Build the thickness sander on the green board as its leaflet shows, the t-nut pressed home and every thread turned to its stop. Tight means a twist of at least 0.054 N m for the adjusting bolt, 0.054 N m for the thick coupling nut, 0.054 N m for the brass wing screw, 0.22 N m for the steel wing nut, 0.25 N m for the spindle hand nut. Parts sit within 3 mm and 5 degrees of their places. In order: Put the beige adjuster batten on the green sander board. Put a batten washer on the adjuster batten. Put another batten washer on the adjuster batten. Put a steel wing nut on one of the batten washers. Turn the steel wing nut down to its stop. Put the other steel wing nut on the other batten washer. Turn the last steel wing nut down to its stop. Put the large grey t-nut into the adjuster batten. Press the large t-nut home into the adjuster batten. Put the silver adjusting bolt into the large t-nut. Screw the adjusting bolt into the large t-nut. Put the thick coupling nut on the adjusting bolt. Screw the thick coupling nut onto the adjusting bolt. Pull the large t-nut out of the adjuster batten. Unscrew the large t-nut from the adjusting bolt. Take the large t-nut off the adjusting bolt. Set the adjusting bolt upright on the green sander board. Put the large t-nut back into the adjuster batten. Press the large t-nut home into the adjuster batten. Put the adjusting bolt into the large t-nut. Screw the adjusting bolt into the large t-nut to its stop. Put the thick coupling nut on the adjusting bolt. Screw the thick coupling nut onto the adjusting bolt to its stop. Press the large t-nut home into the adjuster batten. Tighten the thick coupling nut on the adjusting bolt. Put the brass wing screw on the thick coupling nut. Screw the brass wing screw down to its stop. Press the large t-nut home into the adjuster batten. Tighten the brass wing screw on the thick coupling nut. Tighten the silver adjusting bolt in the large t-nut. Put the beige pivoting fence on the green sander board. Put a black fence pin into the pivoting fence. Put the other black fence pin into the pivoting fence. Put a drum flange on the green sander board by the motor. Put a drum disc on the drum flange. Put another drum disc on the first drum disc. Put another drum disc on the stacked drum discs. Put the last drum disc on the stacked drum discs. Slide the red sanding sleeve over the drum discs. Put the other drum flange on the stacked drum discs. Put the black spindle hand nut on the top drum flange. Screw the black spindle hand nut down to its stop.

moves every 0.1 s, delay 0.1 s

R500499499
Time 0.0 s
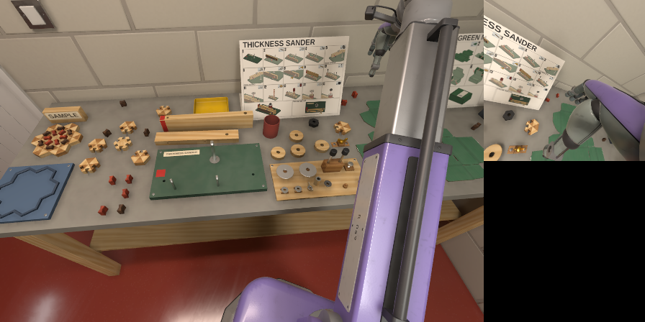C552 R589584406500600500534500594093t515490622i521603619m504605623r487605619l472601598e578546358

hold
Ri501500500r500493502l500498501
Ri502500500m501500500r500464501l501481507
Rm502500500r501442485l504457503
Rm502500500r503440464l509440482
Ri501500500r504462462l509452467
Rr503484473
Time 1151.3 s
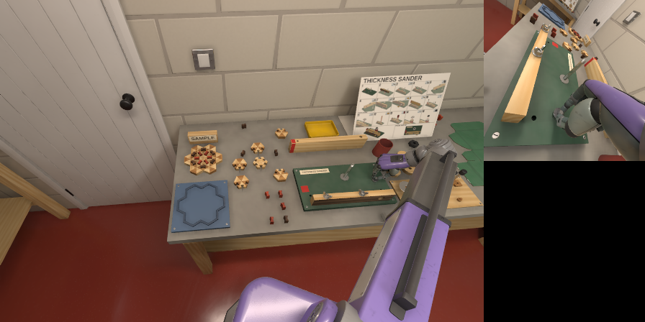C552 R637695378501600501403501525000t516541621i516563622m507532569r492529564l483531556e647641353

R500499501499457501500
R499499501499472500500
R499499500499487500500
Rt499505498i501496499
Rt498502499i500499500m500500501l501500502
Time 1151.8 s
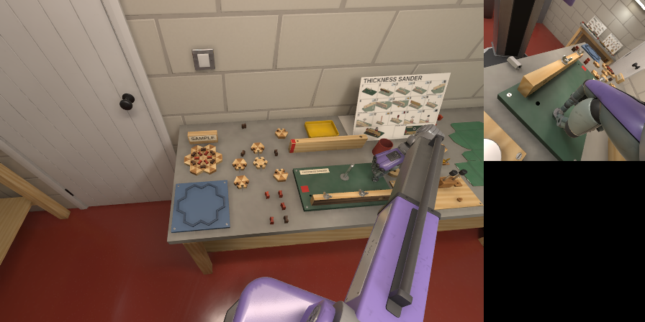C552 R636695379500600501403500475000t516541621i516563622m507532569r492529564l483531556e647641370

Rt499500500i500500501m500501504r499501501l501500504
Rm500501506r499501502l501500505
Rr499501503l500500505
Rt500502500i500497500m500501504
Rt500504499i500496499r500500501l500500503
Rt500502500i500498500m500500501l501500501
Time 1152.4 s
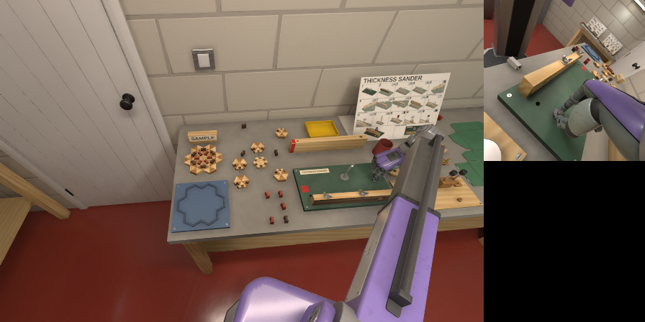C552 R636695379500600500403500475000t515540621i515564622m507533576r492530569l483531561e647641370

R500498500t500500499i500501500m500500499r500500499l500500499
Rt500499500
R500497499t500499500i500501500l500500499
Rt500498500i500501500
Rt500498500i500502500
Rt500494500i500504500m500500501r500500501l501500501
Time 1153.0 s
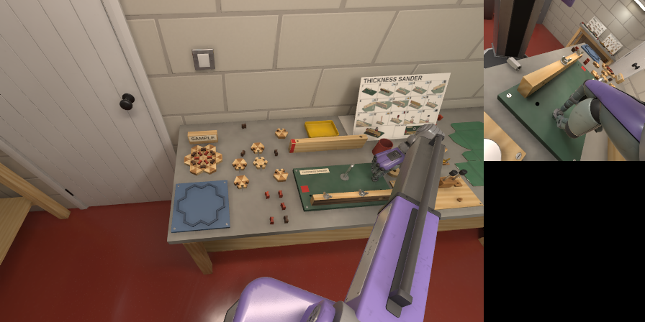C552 R636694379500600500403500475000t515539621i515566623m507534575r492530569l482531560e647641370

Rt500489500i500506500m500500505r500501503l500501504
Rt500490501i500504500m500501507r500502504l500501508
Rt500493501i500501500m500502505r500502504
Ri500499500m500502504r500501503l500501504
R500499499500501500500t500498500m500501503r499500502l500501502
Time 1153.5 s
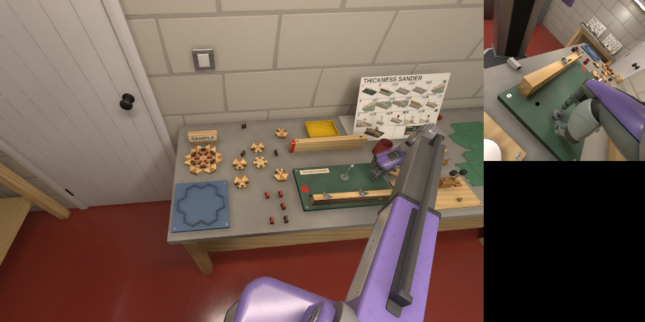C552 R637694379500600500403500475009t515528622i515571623m507535581r492531573l482531566e647641370

R499498499500515500500i499499500m499501504r499500502l500501502
R497497498500533500500l500501503
R497497497500547500500i500499500m500501502r500500501
R498498497501555500500r500500501
R499499497501558500500m500500501
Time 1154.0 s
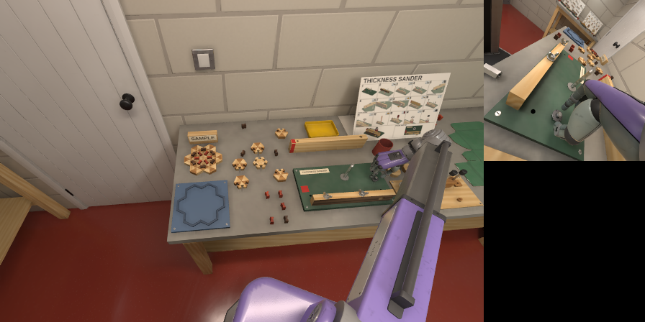C552 R636694379500600499401500513011t515526622i515569623m506536586r491532577l481532569e647640360

R499499498501560500500
R499499498501560500500l501500501
R499499498501560499500
R498499498501560499500
R498498499501560499500
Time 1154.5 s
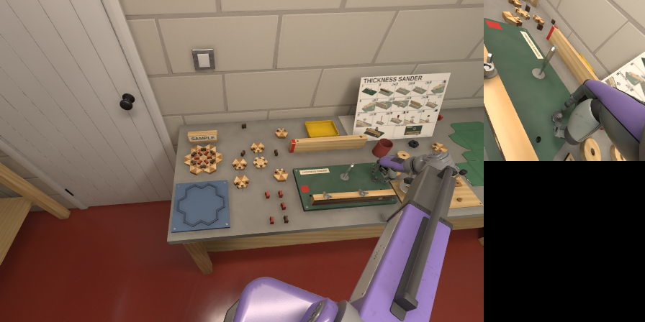C552 R636694378499600499459501591011t515526622i515569623m506536587r491532578l482532570e634639337

R498498499501558499500
R498498499501556498500
R498499500501554498500
R498499501501552498500
R499499501500553499500
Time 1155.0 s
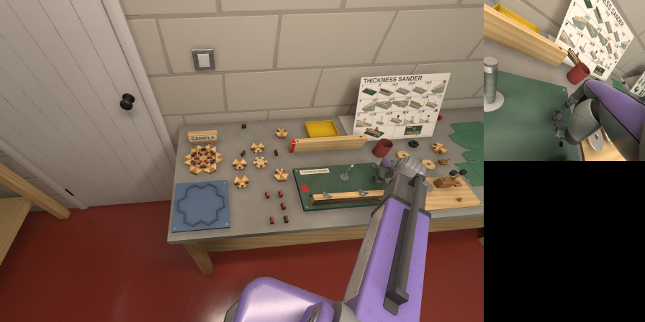C552 R635694378499600499554501584011t515526622i515569623m506536587r491532578l482532570e610639333

R499499501500555499500
R500499501499558498500
R500499501499560498500
R500499501499560499500
R500499501499560499500
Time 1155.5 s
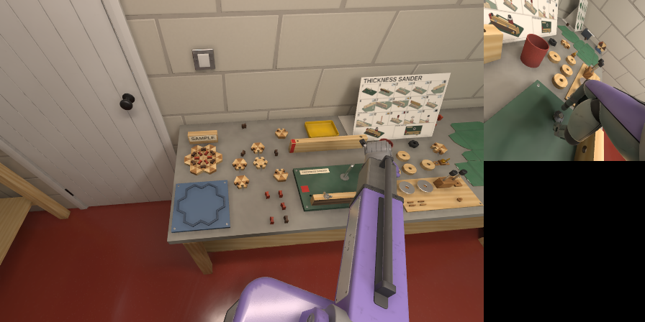C552 R635694378499600501600501505011t515526622i515569623m506536587r491532578l482532570e597639351

R500500501499560499500
R500500501499560500500
R501500501499556501500
R501500500498548501500
R501500499498535501500
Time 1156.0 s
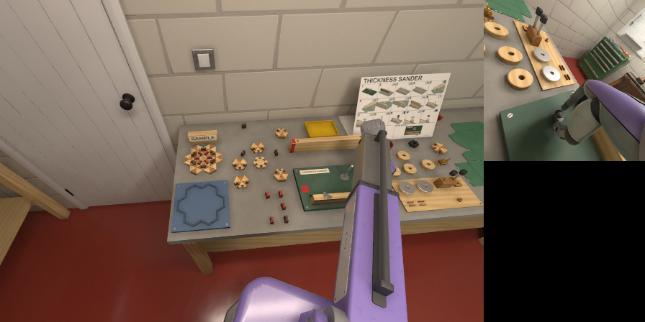C552 R635694379500600502556501417011t515526622i515569623m506536587r491532578l482532570e606640376

R500499499499519501500
hold
hold
hold
hold
Rt500503500i500495499
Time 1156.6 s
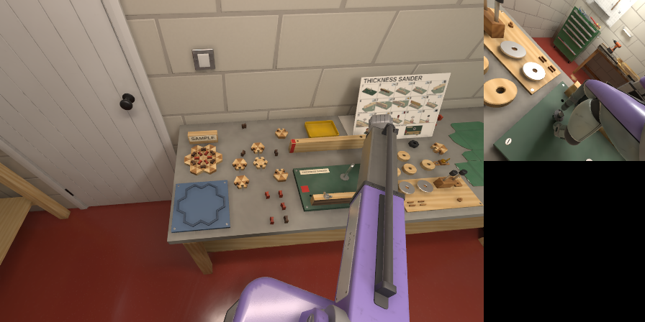C552 R635694379500600500527500404011t515526622i515569623m506536587r491532578l482532570e613640382

R500499498t500505500i500493499
Ri500495499
Rt500504500i500499500
Rt500504500i500501500
Rt500504500
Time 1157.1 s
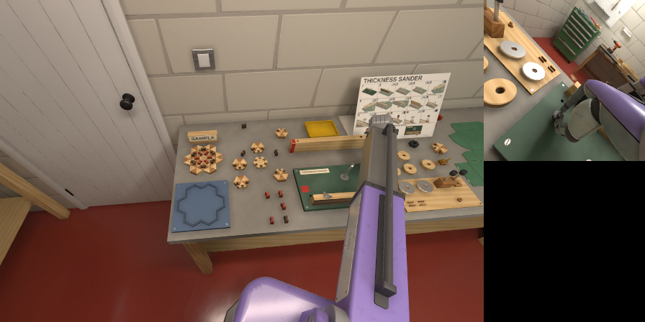C552 R635694379500600500527500404003t515531622i516563622m506536587r491532578l482532570e613640382

Rt500504500
Rt500504500i500501500
Rt500504500
Rt500504500i500502500
Rt500504500
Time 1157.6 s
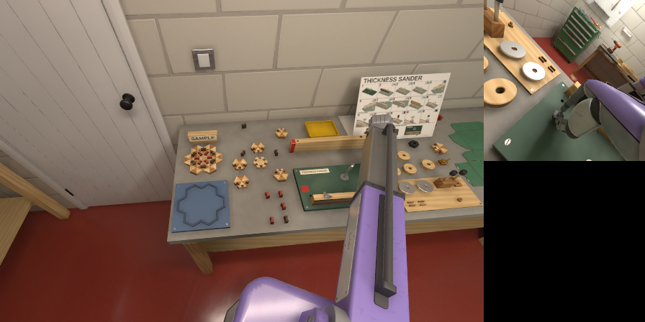C552 R635694379500600500527500404000t515537622i516564622m506536587r491532578l482532570e613640382

Rt500504500
Rt500504500i499507501
Rt500505500
Rt500505498i500499500m500499499r500499499l501500500
Rt501511496i501490499m500498496r500499496l501499497
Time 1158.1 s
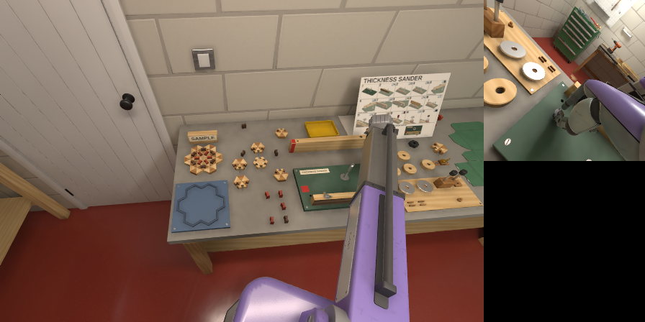C552 R635694379500600500527500404000t515540623i515571623m506537587r491532578l482532570e613640382

Rt501513494i502487498l502499496
Rm500498496r500499496
R500500499m501498496r500499496l502500496
Rt500509497i500495499m501498496r500499496l501499496
R500501499t500507498i500497500m501498496r500499496l501499496
R500501499m500498496r500499496l501500497
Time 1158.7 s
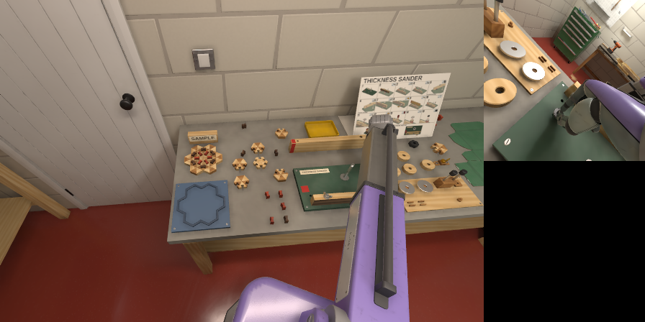C552 R635694379500600500527500404000t516543621i516565622m506537585r491530573l483531564e613640382

R500501499t500508497i501495499m500498496r500499496
Rt500511496i501492498m500498496r500499496l501501498
Rt500512495i501491498m500498496r500499496l500500498
Rt500512496m500498496r500500496l500500498
Rr500500496
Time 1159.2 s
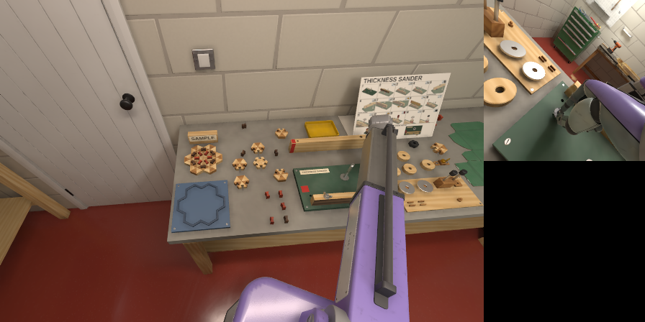C552 R635695379500600500527500404000t516543622i515565622m506537583r492529567l483531559e613641382

R500500499500499500500m500498496l501500499
R500500498500487500500
R499500498500472500500
R498500497500458500500m501499496r500500497
R498500497500450500500
R498500497501446499500
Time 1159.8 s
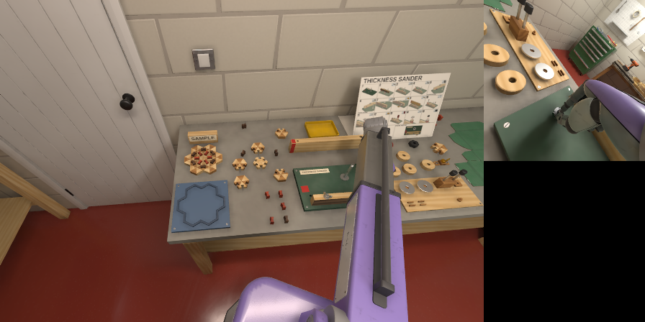C552 R635695378499600500557500418000t516544622i515565622m506536582r492529565l483531557e606640377

R498500496501445499500m500499496
R499500496501445499500
R500499496501445500500
R500499496501445500500t499510496m500499496
R500499495501445500500
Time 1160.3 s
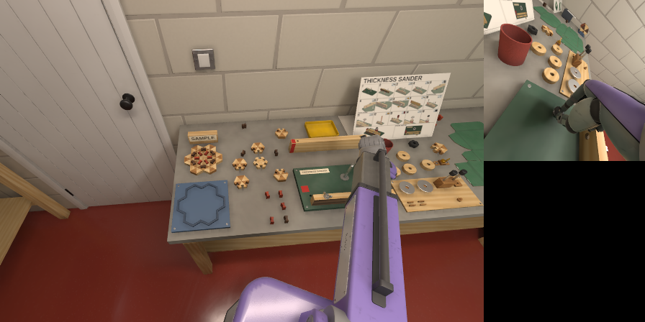C552 R634695377499600499600501497000t517545622i515566622m506536579r492529564l483531556e596640352

R501500495501446500500m500499496
R502500496501447500500
R503499497502447500500
R504499497502448500500t500509496i502490498m501499497
R504499498502447500500
